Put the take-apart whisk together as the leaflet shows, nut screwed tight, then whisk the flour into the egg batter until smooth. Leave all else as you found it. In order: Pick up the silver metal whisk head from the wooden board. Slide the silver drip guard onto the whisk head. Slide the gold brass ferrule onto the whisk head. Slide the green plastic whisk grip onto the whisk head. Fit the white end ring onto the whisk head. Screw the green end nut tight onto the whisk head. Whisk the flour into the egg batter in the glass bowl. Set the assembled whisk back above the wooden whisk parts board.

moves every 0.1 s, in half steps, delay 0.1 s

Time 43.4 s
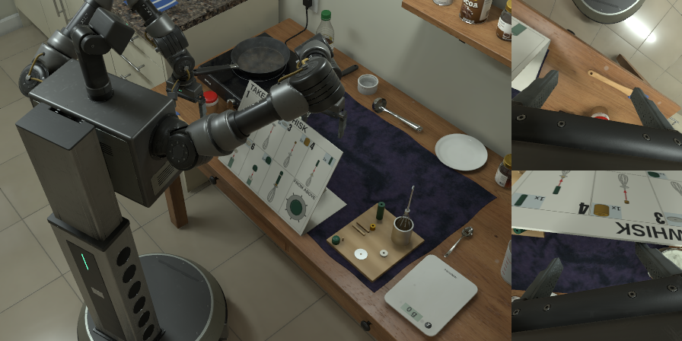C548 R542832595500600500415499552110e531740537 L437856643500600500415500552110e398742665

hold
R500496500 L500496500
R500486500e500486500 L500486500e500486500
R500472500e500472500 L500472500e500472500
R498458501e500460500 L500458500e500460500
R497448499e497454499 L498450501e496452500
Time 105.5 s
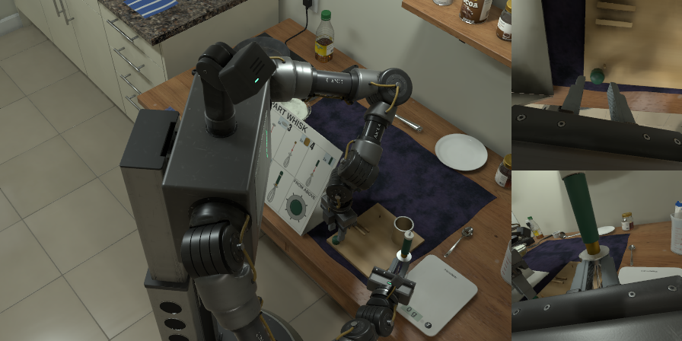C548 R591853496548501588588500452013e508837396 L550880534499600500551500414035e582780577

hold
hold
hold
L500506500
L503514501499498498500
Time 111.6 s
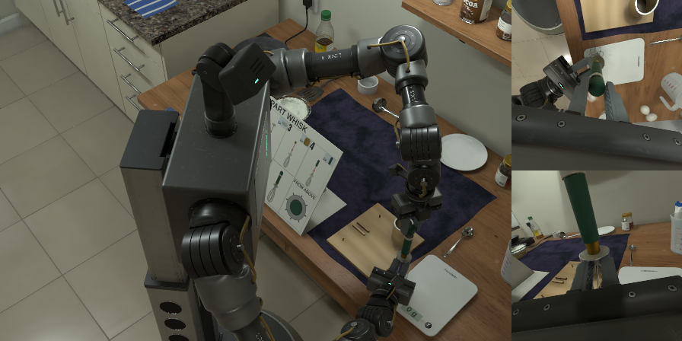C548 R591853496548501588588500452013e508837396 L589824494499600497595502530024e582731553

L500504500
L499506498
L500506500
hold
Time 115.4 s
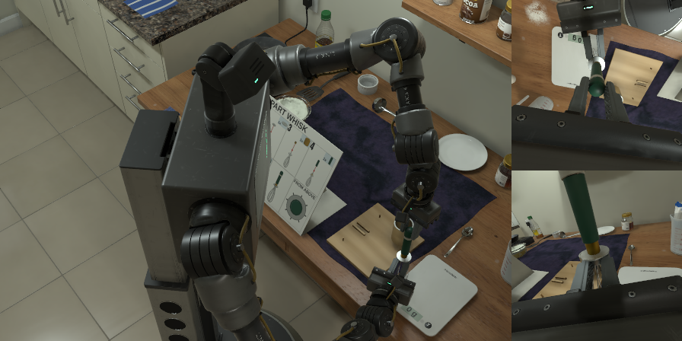C548 R591853496548501588588500452013e508837397 L589826493499600497451502587024e577718544

L498502501498574496500
L498502501499530498500
hold
L501500502500492500500
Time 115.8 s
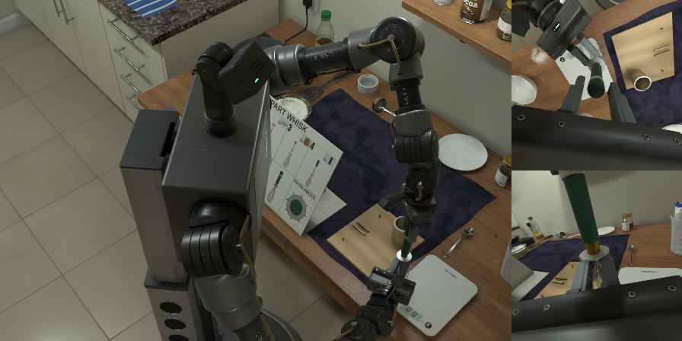C548 R591852496548501588588500452013e508837397 L589827493499600496492504600036e576717543

L500500500501452502500
L500498500502406504500
L500496500502380504500
L500496500502376504500
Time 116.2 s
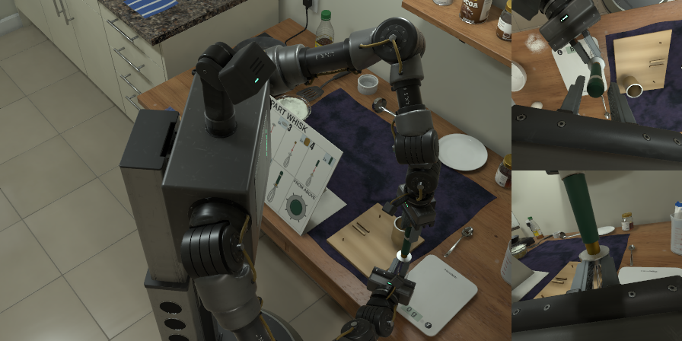C548 R591852496548501588588500452013e508837397 L589827494498600497462503592036e577719545

L500498500502376504500
L500498500502374504500e510522513
L500498500502374504500
L500498500502374504500
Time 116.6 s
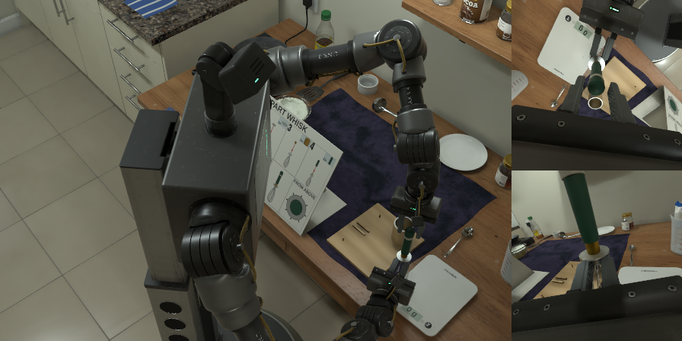C548 R591853496548501588588500452013e508837397 L589826494499600497402500521036e580725549

L500500500502374504500
L500500500502374504500e509522509
L500500500500376504500
L500500500500376504500
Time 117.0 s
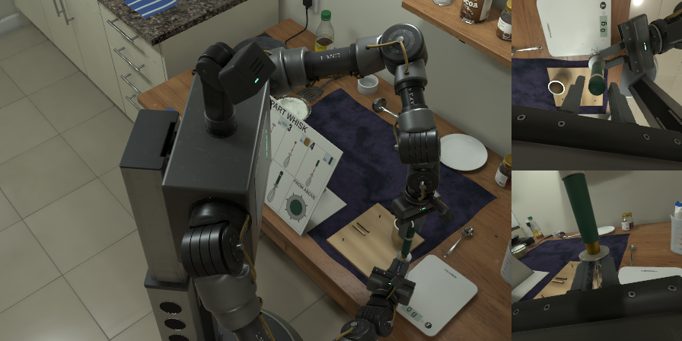C548 R591853496548501588588500452013e508837397 L589826494499600497422497438036e582730551

L498500501502374505500
L498500501502374505500e505522502
L500500500502374504500
L500500500502374504500e503516503
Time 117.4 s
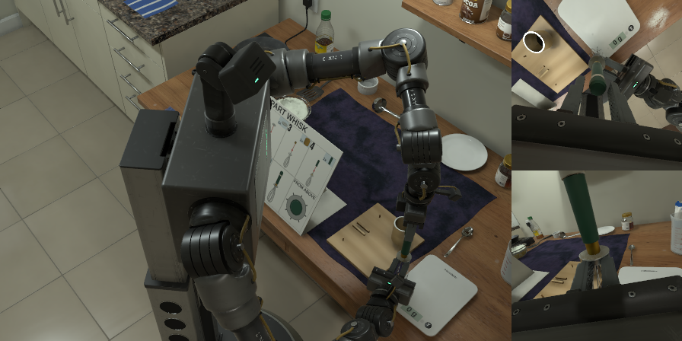C548 R591853496548501588588500452013e508837397 L589826494499600496497496400036e583735553

L500500500502376504500e501502502
L500500500502376504500
L498500501502376504500e498494496
L498500501502374505500
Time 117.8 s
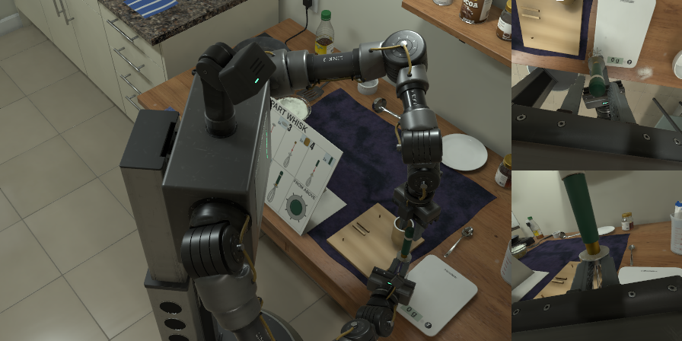C548 R591853496548501588588500452013e508837396 L589826494499600496567498426036e584736553

L500498500502374505500e499496498
L500500500500376504500e499498498
L500500500502374504500e500498500
L498500501502382504464e498496496
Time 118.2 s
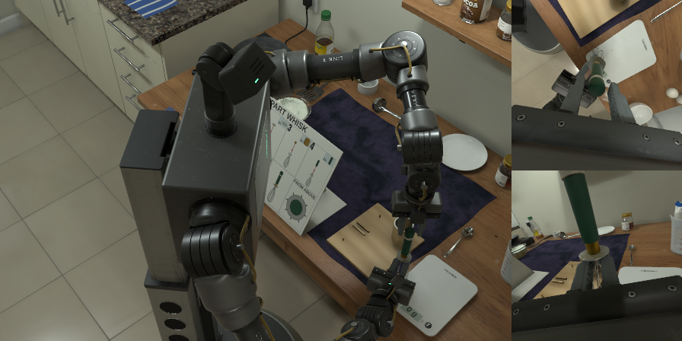C548 R591853496548501588588500452013e508837397 L589826494499600497600501504036e584735553

L500500500501422502500
hold
hold
hold
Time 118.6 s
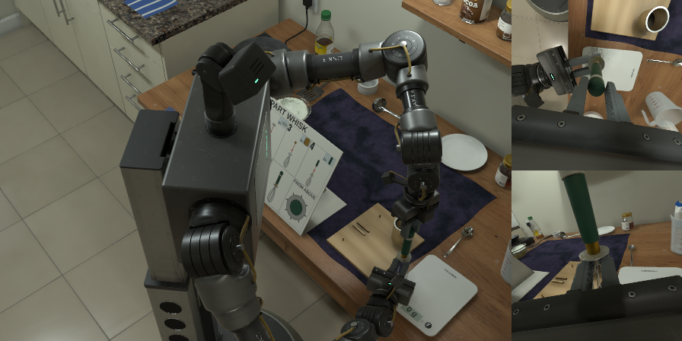C548 R591853496548501588588500452013e508837396 L589826494499600497583502556024e583735553

hold
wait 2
L498500501499548498500e497486497
L498500501499596498500
L498498501498624496500
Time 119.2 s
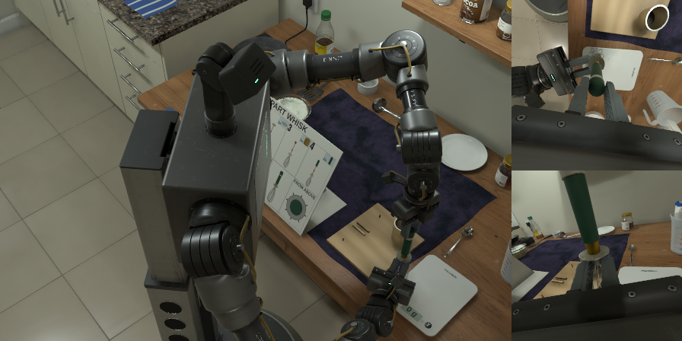C548 R591853496548501588588500452013e508837396 L589826494499600497588502548024e583734553

L498498501498624496500e491472489
L500500500500626496500
L500500500500626496500
L500500500500624496500
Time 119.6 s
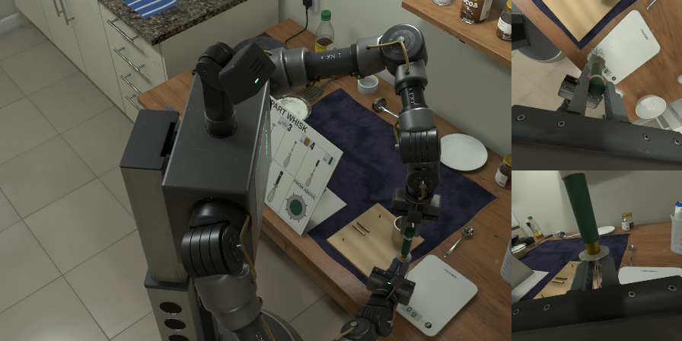C548 R590853496548501588588500452013e508837397 L589826494499600496593500464024e582729551

L500500500498626496500e489472485
L498500501498624496500
L498500501499626494500
L498500501499626494500
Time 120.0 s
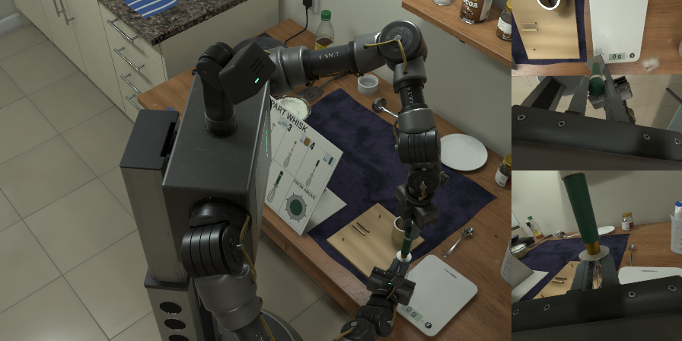C548 R591853496548501588588500452013e508837397 L589826494498600496533497406024e580724548

L500500500500626496500e485472481
L500500500500626496500e492486486
L498500501500626496500
L498500501498624496500e500500500
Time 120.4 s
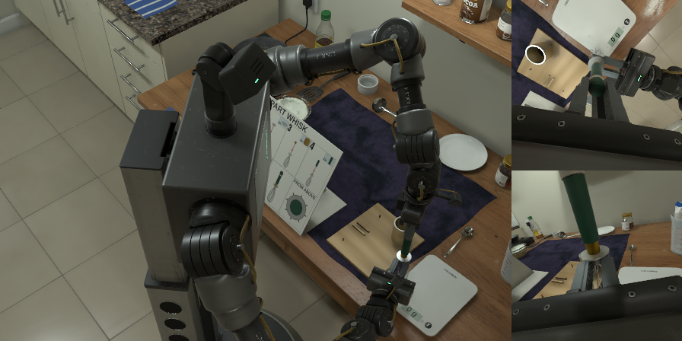C548 R591853496548501588588500452013e508837397 L589826493499600497439496420024e577720546

L499500503498626496500
L499500503500626496500e501502502
L498500501499626494500
L500500500499624494500e503504501
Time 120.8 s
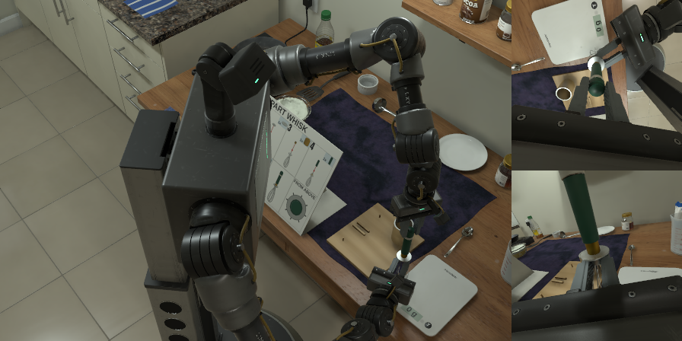C548 R591853496548501588588500452013e508837396 L589826493499600496401498485024e577719545

L500500500498624496500
L501500502498626496500e501502502
L499500503498626496500e499498498
L498500501498624495500
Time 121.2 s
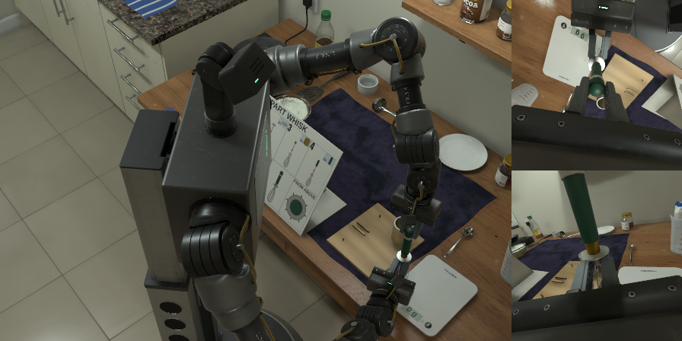C548 R591853496548502588588500452013e508837397 L589826493498600496425501566024e577719545

L500500500498618495512
L500500500500578496500
hold
L498500501500506500500
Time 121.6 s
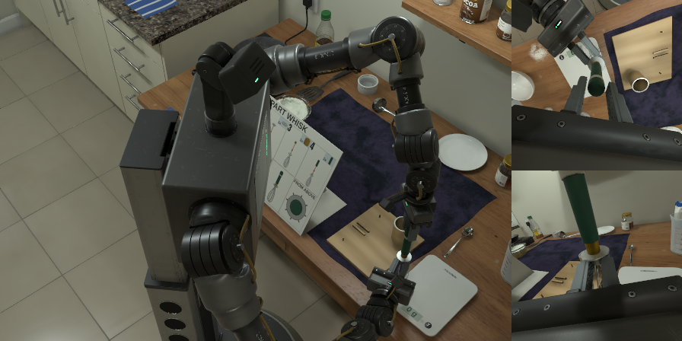C548 R591852496548501588588500452013e508837397 L589826494499600497490503599036e576717544

L500500500500492500500
L501500502501450502500
L500500500502406504500
L500500500500380504500
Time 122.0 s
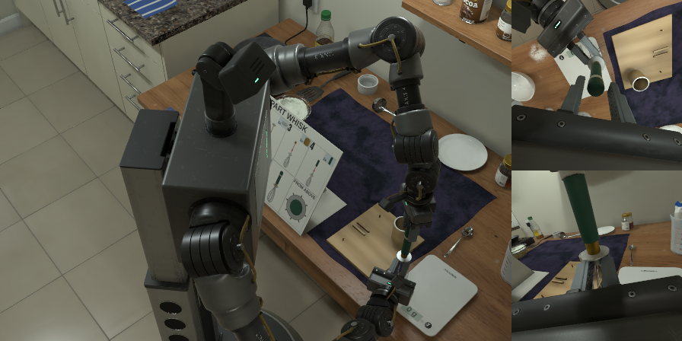C548 R591853496548501588588500452013e508837397 L589826494499600497481503598036e576717544

L500500500500376504500
L500500500502376504500
L500500500502374504500e509522511
L500500500502374504500
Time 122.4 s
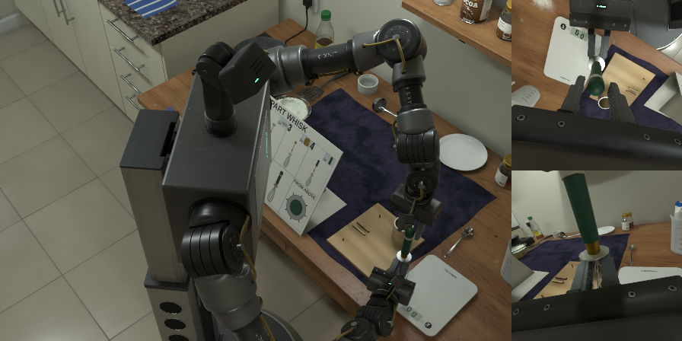C548 R591853496548501588588500452013e508837397 L589826494499600497414501551036e579723548

L500500500502374504500
L500500500502374504500
L500500500502376504500e509522509
L498500501500376504500
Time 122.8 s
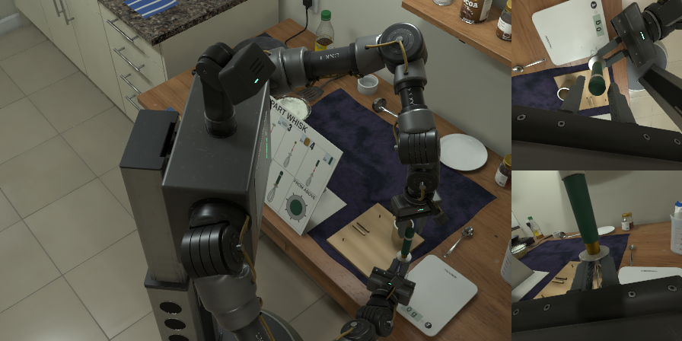C548 R591853496548501588588500452013e508837396 L589826494499600497406498466036e581728550

L497500499500376504500
L498500501502376504500
L500500500502374505500e506524504
L500500500502374505500
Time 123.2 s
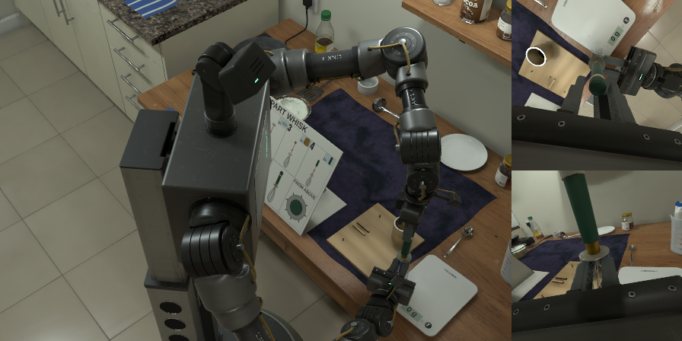C548 R591853496548501588588500452013e508837397 L589826494499600496475496403036e583734553

L500500500502374504500e502510499
L500500500502374504500e500500500
L500500500502376504500
L500500500502374504500e499498498
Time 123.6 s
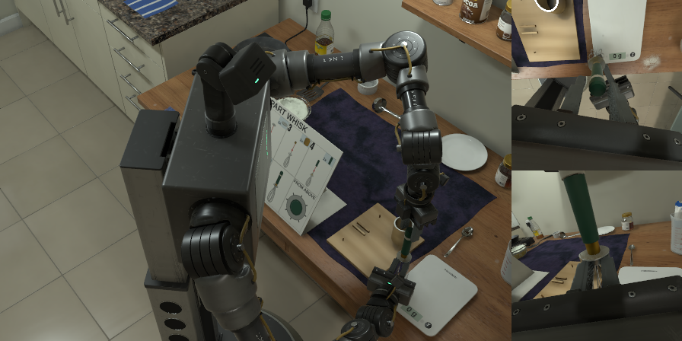C548 R591853496548501588588500452013e508837396 L589826494499600497559498419036e584736553

L500500500502376504500
L500498500500376504500e498492501
L498500501500374504500e499496498
L498500501502374505500
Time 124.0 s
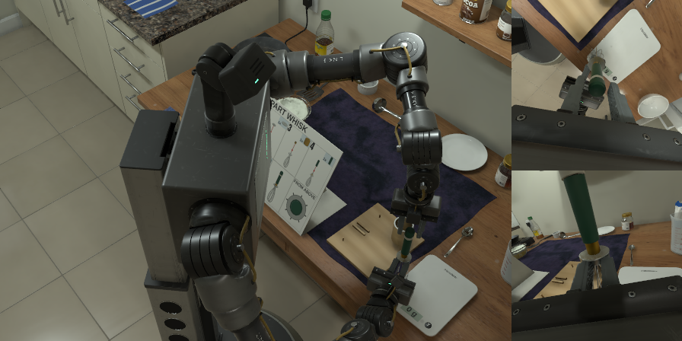C548 R591853496548501588588500452013e508837396 L589827494499600496598500482036e584736553

L498500501502384505464e499498498
L500500500501424502500
L500498500500470500500
hold
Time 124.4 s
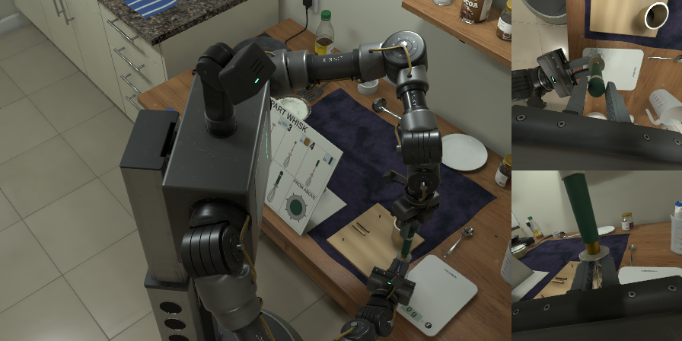C548 R591853496548501588588500452013e508837396 L589827494499600497583502556024e583735553

hold
L500500500
hold
hold
L498500501499548498500
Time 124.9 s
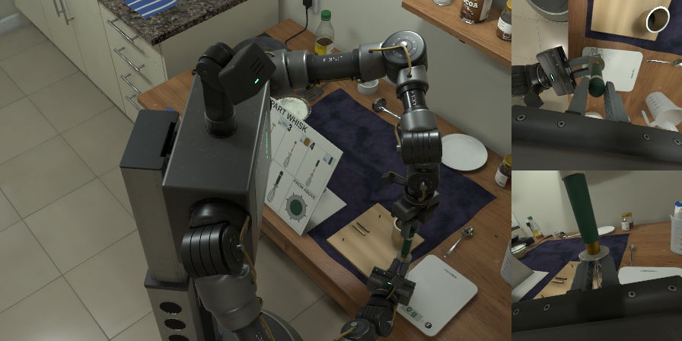C548 R591853496548501588588500452013e508837396 L589826494499600497583503556024e583735553

L499500503498596496500e494476496
L499500503498622496500
L501498502498624496500
L500500500500624496500e492476486
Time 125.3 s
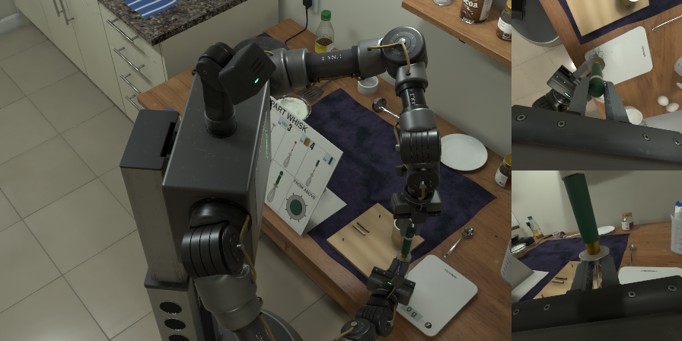C548 R590853496548501588588500452013e508837397 L589827494499600496600501496024e583732552

L500500500500624496500
L500500500500626496500e488470483
L500500500500624496500
L500500500500626496500
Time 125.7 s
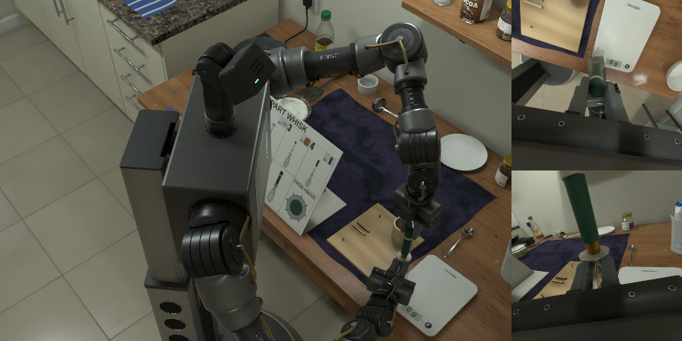C548 R591853496548501588588500452013e508837397 L589827494499600496561498421024e581727550

L498500501499626494500
L498500501499626494500e487472482
L500500500500624496500
L500500500500624496500e491484484
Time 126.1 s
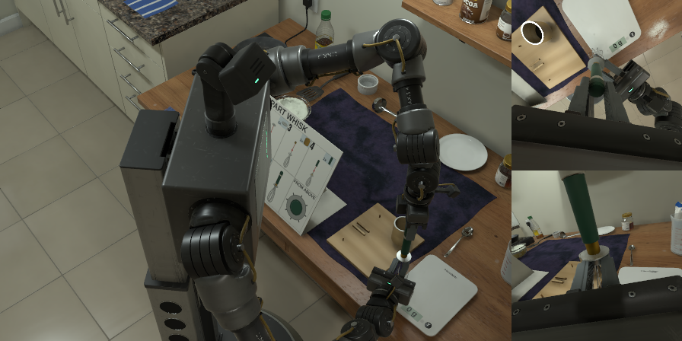C548 R591853496548501588588500452013e508837397 L589827493499600496468496405024e578721546

L500500500500624496500
L500500500499624494500e499498498
L498500501499626494500
L498500501499626494500e503504501
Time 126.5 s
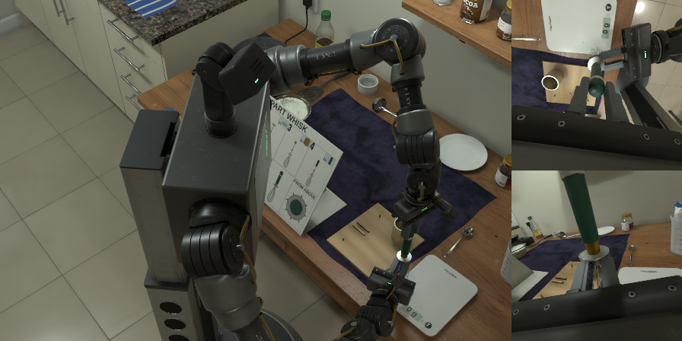C548 R591853496548501588588500452013e508837397 L589827493498600496412497453024e577720545

L498500501499626494500
L498500501498626495500e501504502
L501500502498626496500
L501500502498626496500e501504502
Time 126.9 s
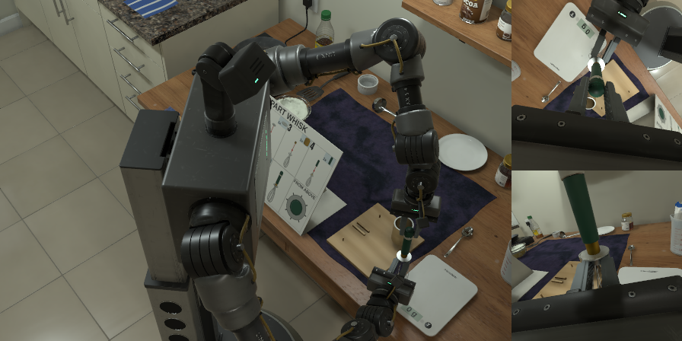C548 R591853496548501588588500452013e508837397 L589827493499600497407500538024e577719545

L498500501498626495500
L498500501498626495500
L498500501498618495512
L500500500498576496500
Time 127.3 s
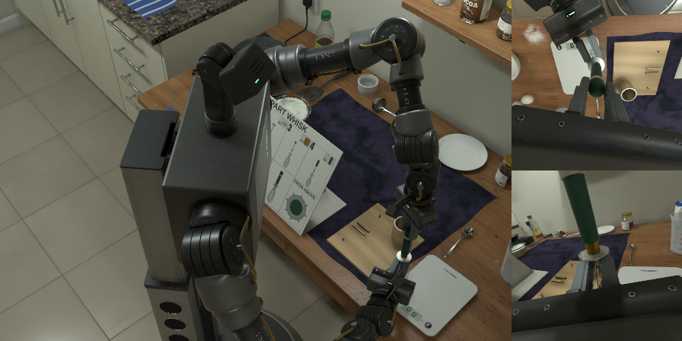C548 R591853496548502588588500452013e508837396 L589827494499600497469503595024e576718544

L500500500499532498500
hold
L500498500500492500500
L500500500501452502500
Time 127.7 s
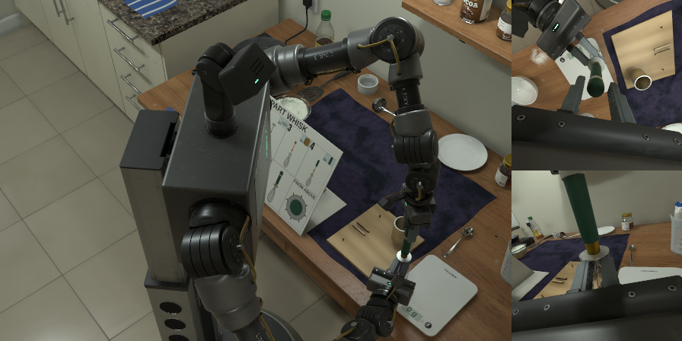C548 R591853496548501588588500452013e508837396 L589827494499600496493503600036e575717543

L500500500502408504500
L500500500502382504500
L501500502502376504500
L501500502502376504500
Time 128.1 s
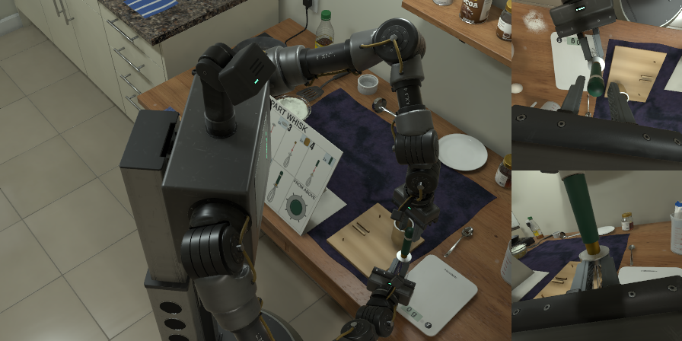C548 R591853496548501588588500452013e508837396 L589827494499600497435502576036e577720545

L501500502502378504500
L500500500502378504500
L499500498502378504500
L500500500500378504500e509522511
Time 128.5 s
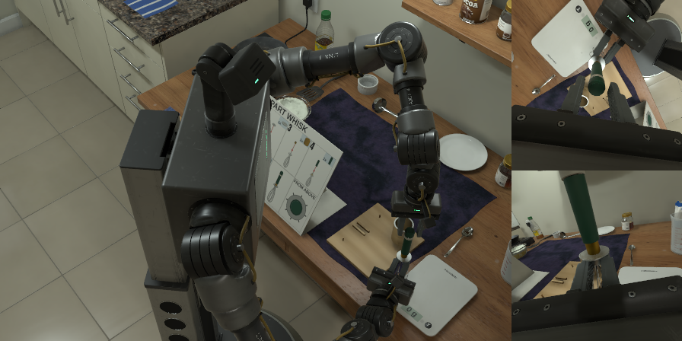C548 R591853496548501588588500452013e508837396 L589827494499600497400498490036e581727549

L500500500500378504500
L500500500502378504500
L498500501502378504500
L498500501502376504500
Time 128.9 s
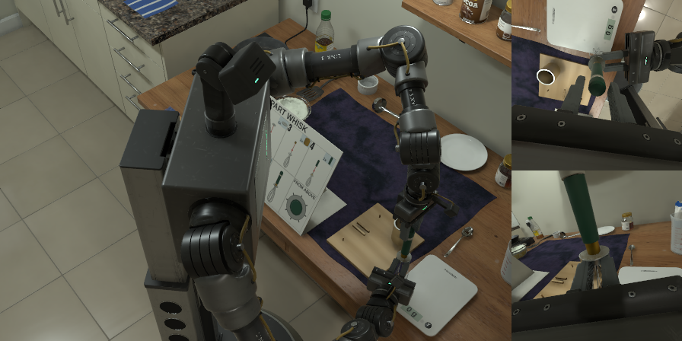C548 R591853496548501588588500452013e508837397 L589827494499600497433497425036e582730551

L500500500502376504500e506520508
L500500500502376505500
L500498500502378505500e503514503
L500500500502376504500e501502502
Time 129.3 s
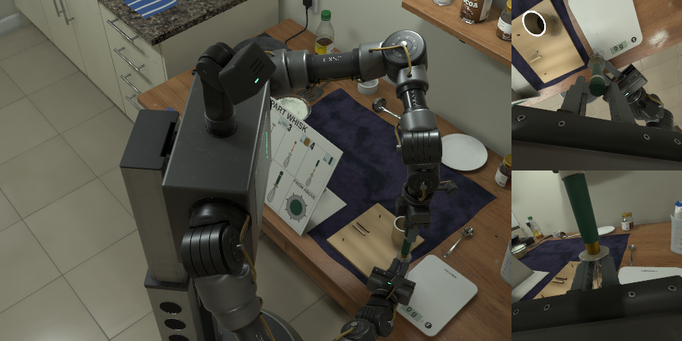C548 R591853496548501588588500452013e508837396 L589827494498600496524497403036e584736553

L500500500502378504500
L498500501502380504500e499498498
L498500501502378504500e499498498
L500498500502378504500e500500500
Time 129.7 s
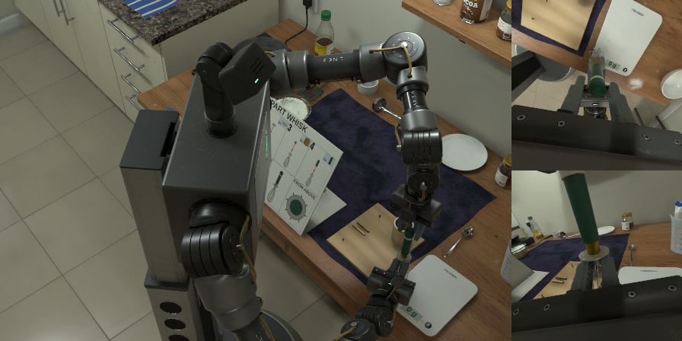C548 R591853496548501588588500452013e508837396 L589827494499600497589499454036e584736553

L500500500500384504464e499496498
L500500500500422504500
L498500501501468502500
hold
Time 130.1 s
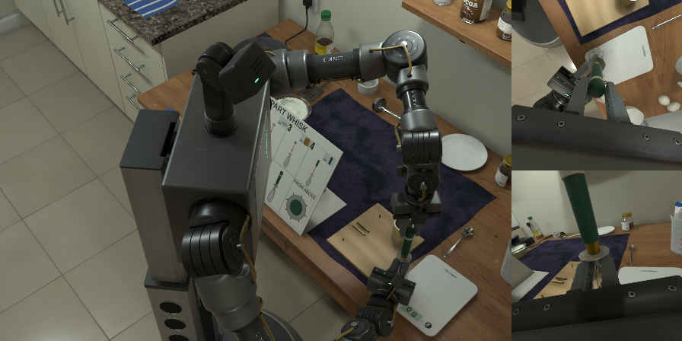C548 R591853496548501588588500452013e508837397 L589827494499600496600502507025e584735553

hold
hold
L501500502499548498500
L502500504498596496500
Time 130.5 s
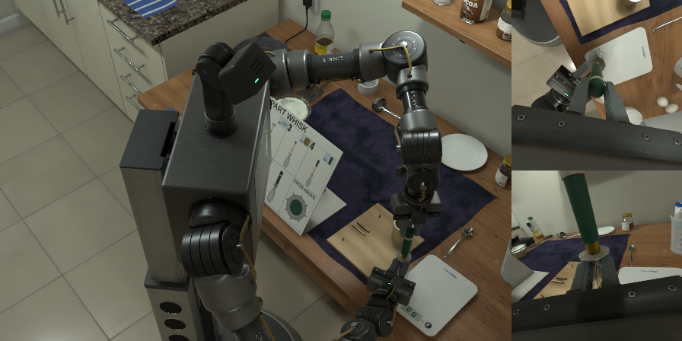C548 R590853496548501588588500452013e508837397 L589827494499600497600501505024e584736553

L501498502498620496500e492472492
L501498502500620496500
L500498500499624494500
L500500500499624494500e490472487
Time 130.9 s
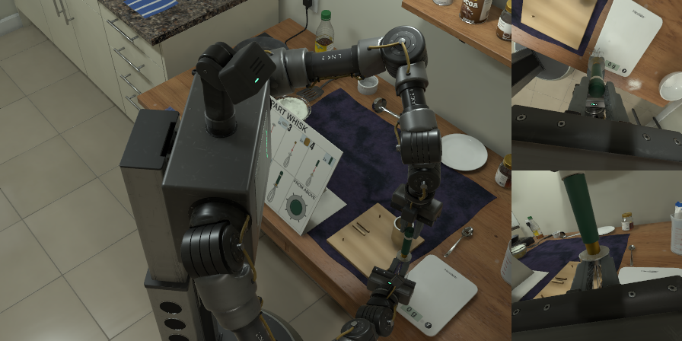C548 R591852496548501588588500452013e508837397 L589827494499600496572498431024e582731552

L502500499500624496500
L500500500500622496500
L499498498499622494500
L499500498499624494500e487472482
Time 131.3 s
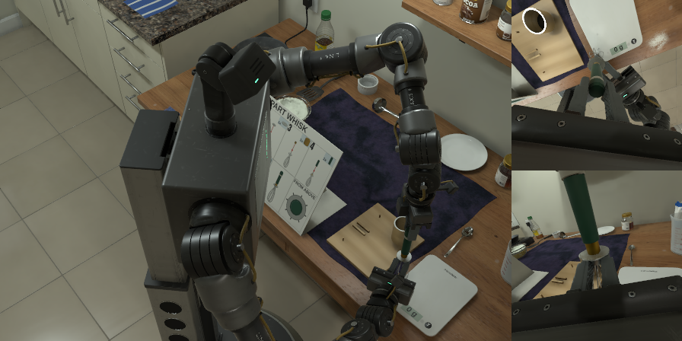C548 R591853496548501588588500452013e508837397 L589827494498600496495496400024e581726549

L499500498499624494500
L498500501500622496500
L498498501500622496500
L498500501498624496500e494488492
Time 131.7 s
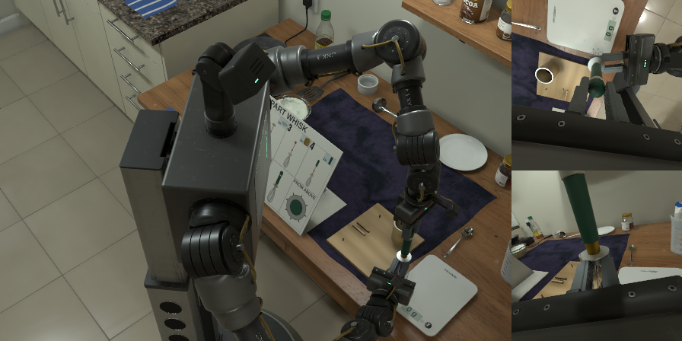C548 R590853496548501588588500452013e508837397 L589827493499600497421497439024e578721546

L498500501498622496500
L498500501498622495500e500500500
L498500501499622494500
L498500501499624494500e502504504
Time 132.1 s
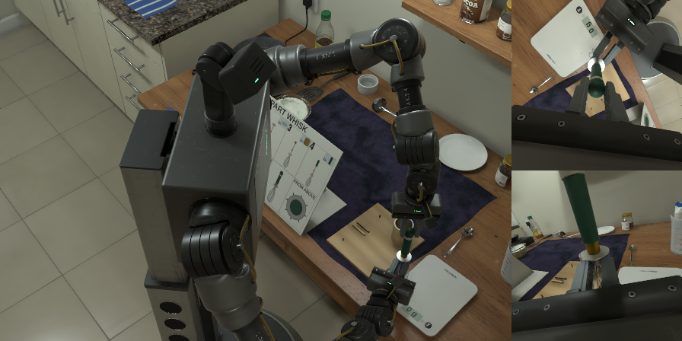C548 R591853496548501588588500452013e508837397 L589827493499600496405500530024e577719545

L498500501500622496500
L499500503498622496500e502504505
L499500503498622496500
L499500503498616496512
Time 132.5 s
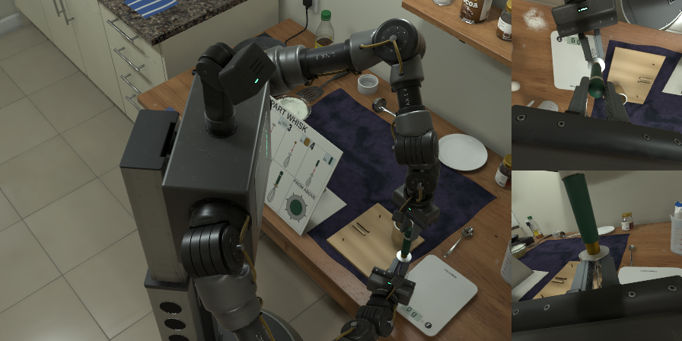C548 R591853496548502588588500452013e508837396 L589827493498600496460503592024e577719545

L499500503498576496500
L498498501
hold
L500500500500492500500
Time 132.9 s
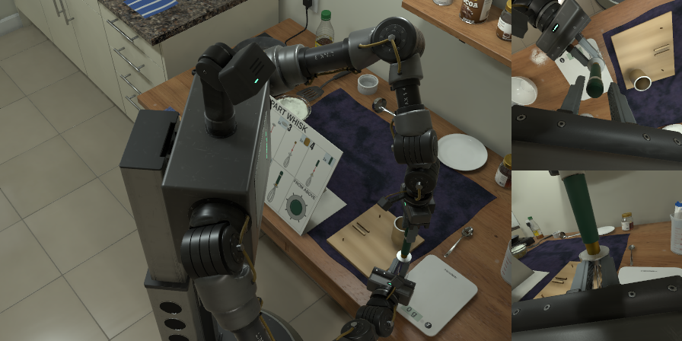C548 R591853496548501588588500452013e508837396 L588827494499600496493504600036e576717544

L500500500501452502500
L502500499502406504500
L503498501502380504500
L502498499502374504500
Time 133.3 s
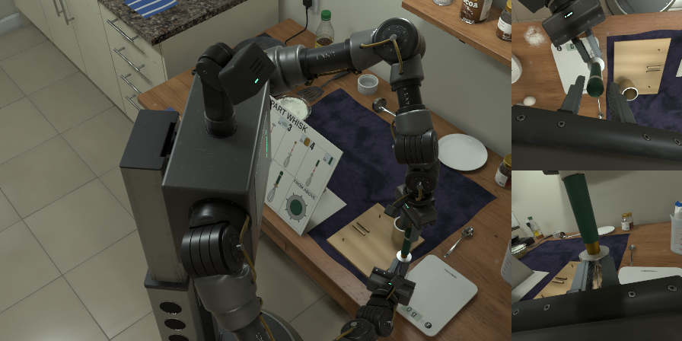C548 R591853496548501588588500452013e508837396 L589827494499600496452503588036e577719545

L500498500502376504500
L500500500502376504500
L500500500502374504500e510522513
L500500500500374504500
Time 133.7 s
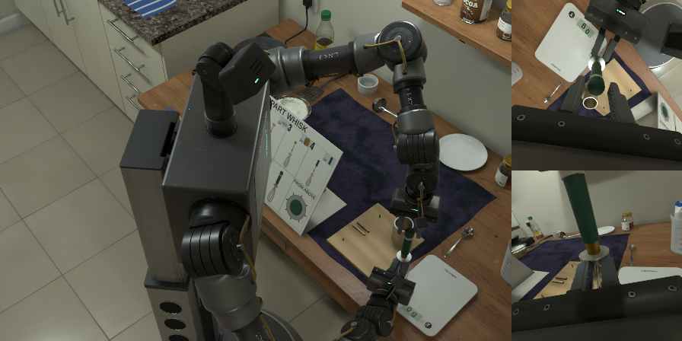C548 R591853496548501588588500452013e508837396 L589827494499600497400499509036e580726549

L500500500500374504500
L500500500502376504500
L500500500502376505500
L498500501502376505500e506518508
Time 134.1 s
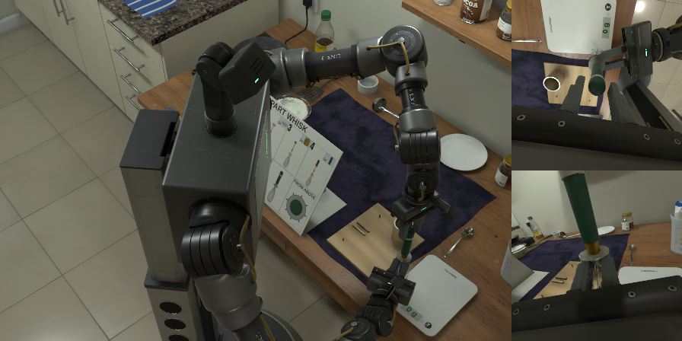C548 R591853496548501588588500452013e508837397 L589827494499600497422497438036e582730551

L500500500502376504500
L500500500502376504500
L500500500502376504500
L498500501502374504500e502504504
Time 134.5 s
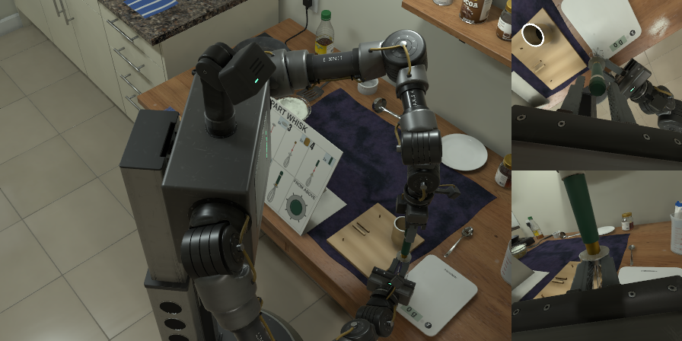C548 R590853496548501588588500452013e508837397 L589827494499600497498496400036e583735553

L500500500502376504500
L498500501502374504500e498494496
L498500501502376505500e499496498
L500498500502376504500
